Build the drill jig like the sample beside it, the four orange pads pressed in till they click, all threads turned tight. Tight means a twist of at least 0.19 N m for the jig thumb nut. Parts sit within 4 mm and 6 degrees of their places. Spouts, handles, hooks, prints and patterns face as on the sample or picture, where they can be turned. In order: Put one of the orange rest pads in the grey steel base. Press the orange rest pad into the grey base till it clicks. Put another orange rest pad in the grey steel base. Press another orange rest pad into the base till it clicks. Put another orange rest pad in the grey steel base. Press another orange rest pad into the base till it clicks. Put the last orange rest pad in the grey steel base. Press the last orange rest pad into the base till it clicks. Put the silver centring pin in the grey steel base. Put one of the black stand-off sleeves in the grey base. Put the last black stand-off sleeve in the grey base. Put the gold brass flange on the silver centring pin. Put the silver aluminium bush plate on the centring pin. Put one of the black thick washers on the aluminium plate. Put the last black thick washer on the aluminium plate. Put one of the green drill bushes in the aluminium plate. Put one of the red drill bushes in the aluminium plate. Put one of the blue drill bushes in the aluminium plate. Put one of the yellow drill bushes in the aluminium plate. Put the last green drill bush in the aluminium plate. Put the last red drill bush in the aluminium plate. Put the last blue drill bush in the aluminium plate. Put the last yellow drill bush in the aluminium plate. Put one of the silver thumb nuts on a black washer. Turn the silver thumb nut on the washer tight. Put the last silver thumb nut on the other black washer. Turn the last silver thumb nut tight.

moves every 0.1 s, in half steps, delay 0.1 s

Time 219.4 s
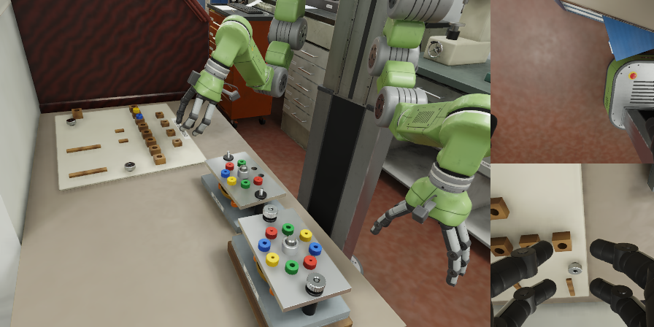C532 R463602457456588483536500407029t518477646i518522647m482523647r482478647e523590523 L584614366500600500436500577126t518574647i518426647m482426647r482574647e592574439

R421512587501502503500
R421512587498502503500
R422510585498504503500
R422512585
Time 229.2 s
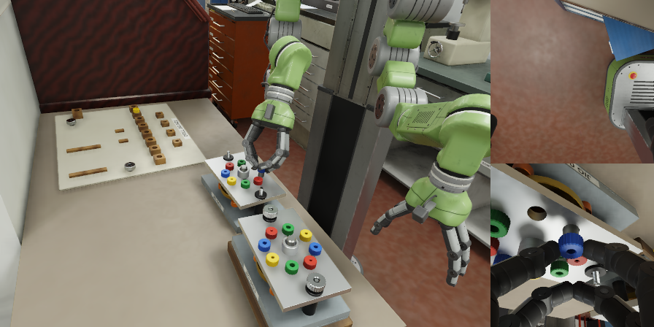C532 R512605416479586453591500459014t518484646i518515646m482506642r482495642e530591512 L584614366500600500436500577126t518574647i518426647m482426647r482574647e592574439

R501506503
R501510503
R501512503
Rt500509497i500487495m500493497r500507497
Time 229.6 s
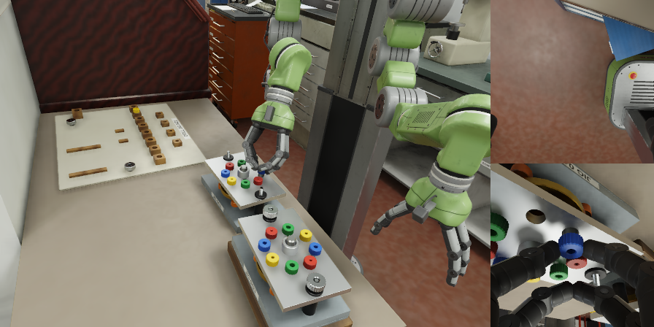C532 R512607416479586453591500459014t518484646i518515646m482506642r482495642e530591512 L584614366500600500436500577126t518574647i518426647m482426647r482574647e592574439

Rt500501500i500499500m500499500r500501500
Rt500499500i500501500m500501500r500499500
R501496503t500499500i500502500m500502500r500498500
Rt500498499i500501499
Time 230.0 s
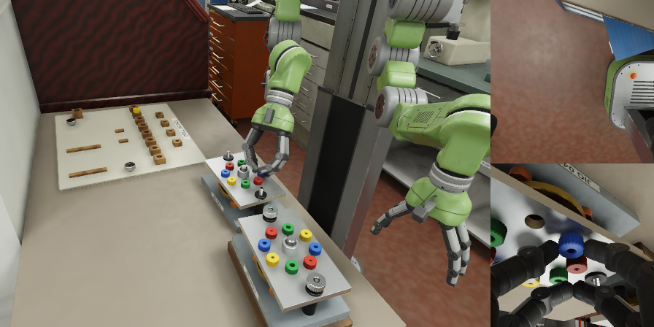C532 R512608416479586454591500459017t518483646i518517647m482507643r482494643e530591513 L584614366500600500436500577126t518574647i518426647m482426647r482574647e592574439

Rt500497500i500502500m500502500r500498500
R498488503i500502500m500502500r500498500
R497474505i500503500m500507501r500493501
R488464514500502500500t500497500i500504500m500511502r500489502
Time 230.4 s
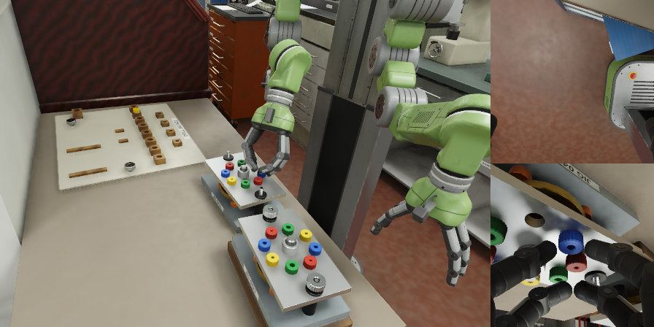C532 R512607416479586453591500459022t518480646i518518647m482509643r482492643e530591513 L584614366500600500436500577126t518574647i518426647m482426647r482574647e592574439

R469462526503506499500t500498500m500511503r500489503
R447470541503508499500r500491502
R427482555503512499500m500505502
R417494566503514499500t500499500i500501500r500497501
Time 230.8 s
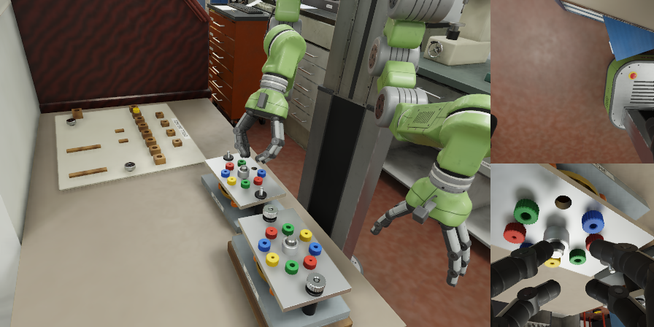C532 R506600421478587455590500456028t518478646i518522647m482520646r482481646e528589512 L584614366500600500436500577126t518574647i518426647m482426647r482574647e592574439

R414500571504514497500
R414502571504514497500
R413502573504514500500m500501500
R415502574504514500500
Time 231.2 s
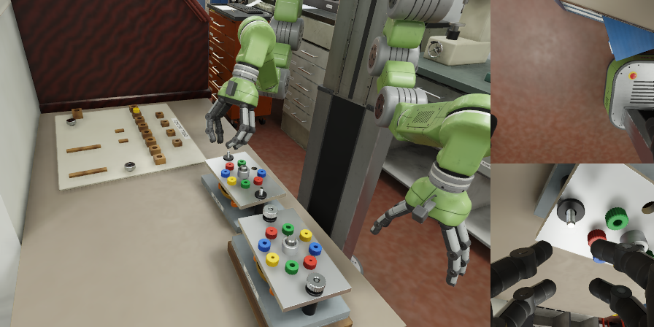C532 R489600435476588459585499448030t518477646i518523647m482522647r482478647e525590519 L584614366500600500436500577126t518574647i518426647m482426647r482574647e592574439

R417502575503514499500
R418504576504516497500
R417502577505516498500
R417502577505516498500
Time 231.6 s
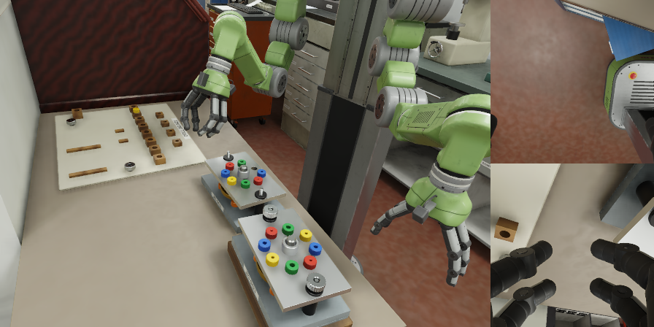C532 R471600450473589463580499440030t518477646i518523647m482523647r482478647e523591524 L584614366500600500436500577126t518574647i518426647m482426647r482574647e592574439

R419502578504514497500
R421502579503514499500
R423502580503516499500
R423502583505516498500
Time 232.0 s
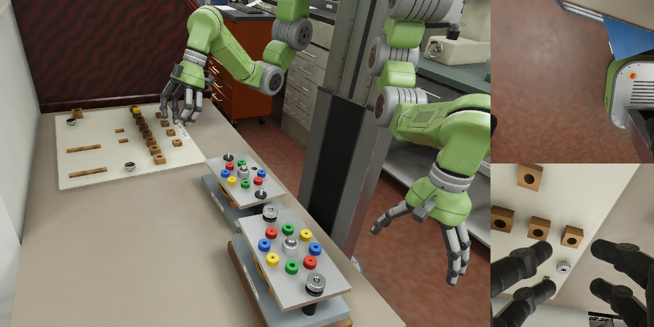C532 R454601466472590468573499432030t518477646i518523647m482523647r482478647e519590527 L584614366500600500436500577126t518574647i518426647m482426647r482574647e592574439

R425502584505516498500
R425502584504516497500
R428502583503514499500
R430502584503514499500
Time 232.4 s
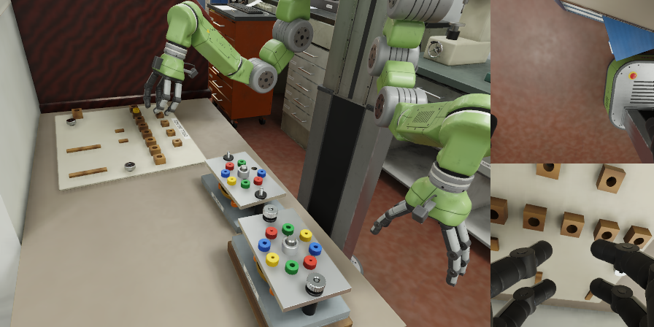C532 R439602483470592473565499424030t518477646i518523647m482523647r482478647e513588528 L584614366500600500436500577126t518574647i518426647m482426647r482574647e592574439

R429502586504514497500
R430502587504514497500
R431502590504514497500
R436506585503514499500
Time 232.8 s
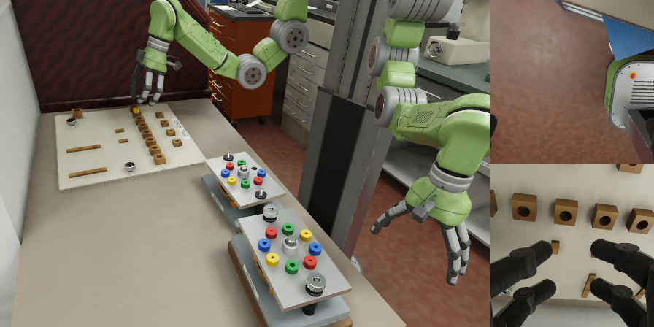C532 R424602500470593478558499419030t518477646i518523647m482523647r482478647e505586531 L584614366500600500436500577126t518574647i518426647m482426647r482574647e592574439

R440510581503514499500
R451526567503514499500
R465546549503512499500
R482552529503508499500
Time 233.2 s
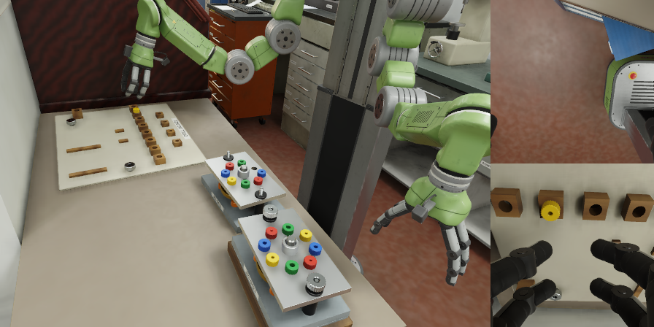C532 R411605517470594482550499413030t518477646i518523647m482523647r482478647e497584535 L584614366500600500436500577126t518574647i518426647m482426647r482574647e592574439

R493542512
R500524504500502500500
R502510501
hold
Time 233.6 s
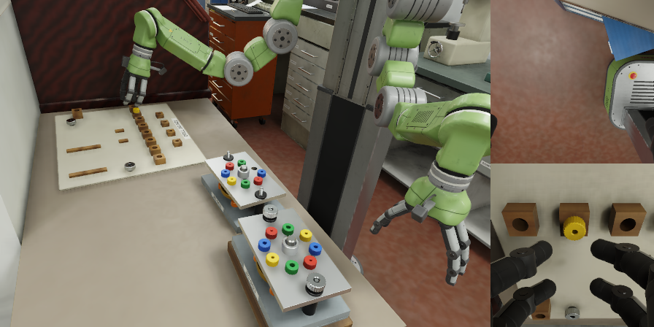C532 R408614520470594484547500412030t518477646i518523647m482523647r482478647e497586536 L584614366500600500436500577126t518574647i518426647m482426647r482574647e592574439

hold
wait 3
R503498499
hold
hold
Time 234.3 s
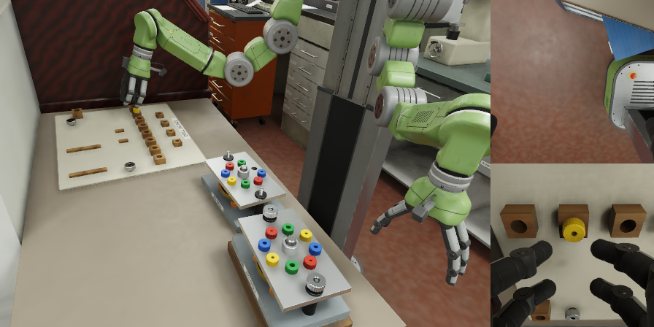C532 R408614520470594484546500411030t518477646i518523647m482523647r482478647e497587536 L584614366500600500436500577126t518574647i518426647m482426647r482574647e592574439

hold
R502510501
R502520501
R502526501
R501522503t500502500i500497500m500497500r500503500
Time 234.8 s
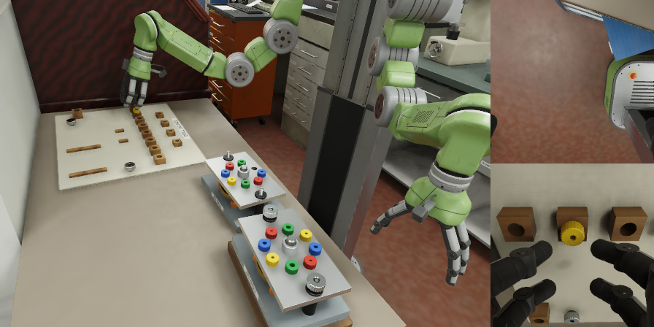C532 R408616520470594484546500411030t518477646i518523647m482523647r482478647e498587536 L584614366500600500436500577126t518574647i518426647m482426647r482574647e592574439

R502514501t500508500i500495500m500495500r500505500
R502506501t500509500i500495500
R502502501t500504500i500495500m500495500r500505500
Rt500504500i500495500m500495500r500505500
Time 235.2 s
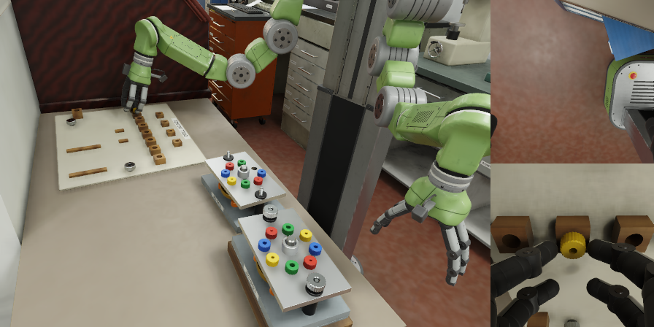C532 R408620520470594484546500411023t518481646i518520647m482520647r482480647e499588536 L584614366500600500436500577126t518574647i518426647m482426647r482574647e592574439

Rt499500500i500499499m500498500r500502500
Rt500507498i500490497m500492497r500508497
Rt500513495i500481492m500484493r500516493
R502498501t501518492i500475488m500478489r500522489
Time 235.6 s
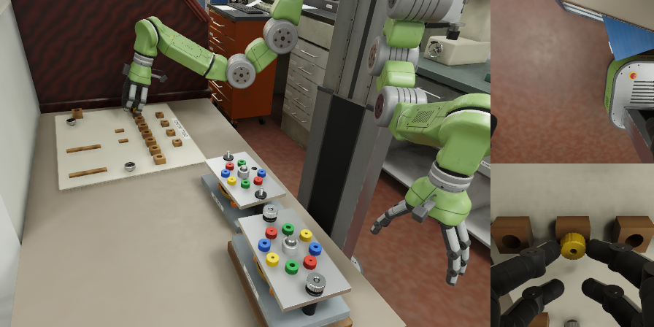C532 R408620520470594484546500411018t518484647i518518647m482515646r482486646e499588536 L584614366500600500436500577126t518574647i518426647m482426647r482574647e592574439

R502484501t500517492i500476489m500484492r500516492
R502472501t500518492i500475489m500487494r500513494
R502466501t500517493i500476490m500488495r500512495
R502470501t500516493i500477490
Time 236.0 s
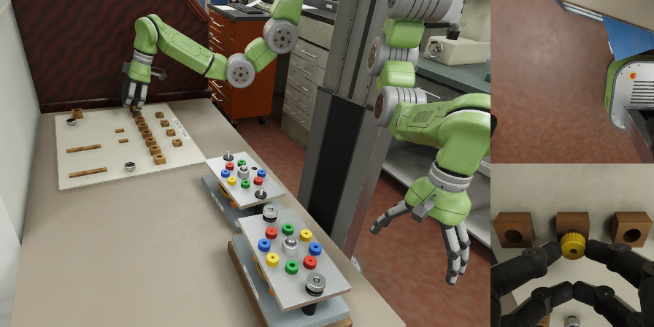C532 R408617520470594484546500411015t518486646i518517646m482506642r482495642e498588536 L584614366500600500436500577126t518574647i518426647m482426647r482574647e592574439

R502480501m500489495r500511495
Rt500514494i500478491m500491495r500510495
Ri500480492m500492496r500508496
Rt500513495i500481493m500493497r500507497
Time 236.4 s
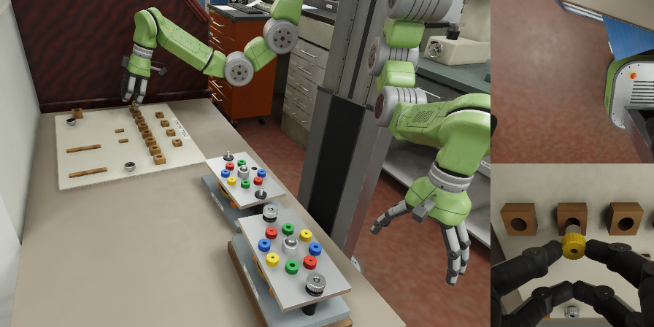C532 R408613520470594484546500411015t519486646i518517646m482506643r482495643e497586536 L584614366500600500436500577126t518574647i518426647m482426647r482574647e592574439

R502498501t500512495i500482493m500494497r500506497
R508490493500502500500
R520480484t500511496m500495498r500505498
R542476462500502500500i500483494
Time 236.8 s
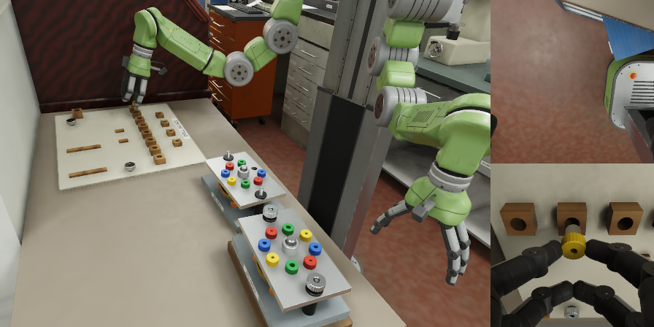C532 R409613520470594484546500411015t519486646i518517647m482506643r482494643e497586535 L584614366500600500436500577126t518574647i518426647m482426647r482574647e592574439

R566476441500504500500
R577478429500514500500t500511496i500484494m500496498r500504498
R581482426500522500500t500510496i500485495r500503499
R583484423500524500500t500509496i500486495m500498499r500502499
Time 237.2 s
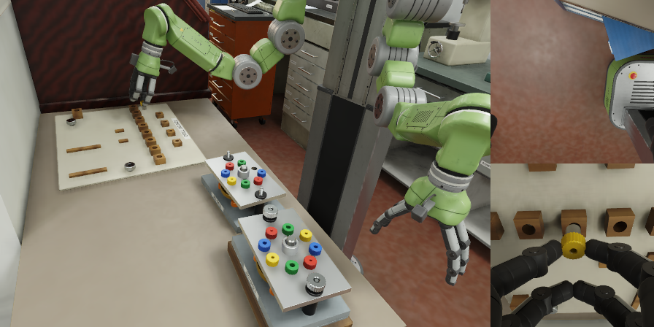C532 R420608509469594486542500409015t519486647i518517647m482506643r482494643e505588532 L584614366500600500436500577126t518574647i518426647m482426647r482574647e592574439

R584486421500520500500i500487495
R584486421498518499500m500499499r500501499
R585488422498518499500
R585486422498518499500i500486495m500497499r500503499
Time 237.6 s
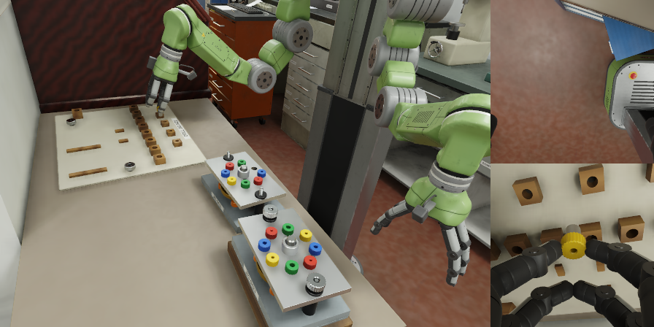C532 R437605493466594491527501404016t519486646i518517647m482507643r482494643e514589529 L584614366500600500436500577126t518574647i518426647m482426647r482574647e592574439

R585488422498518499500t500510496i500484494m500495498r500505498
R584486421498518499500t500511496i500483494m500494498r500506498
R585488422500518500500
R585486422500518500500m500495498r500505498
